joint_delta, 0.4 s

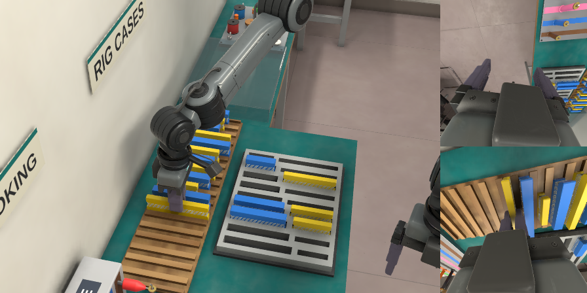R joints -8 -5 13 81 11 -73 51, 349 -306 43, 0 0 -100, -96 -27 0, 11. L joints 3 0 -5 99 -1 -102 6, 449 209 228, 0 0 -100, 0 -100 0, 94. Torso joints 685. Base. Camera 1081 187 953, -67 -36 -65, -48 88 1

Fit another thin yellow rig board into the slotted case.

R449505462618529430504489 L499500500501500500500500 B500500500
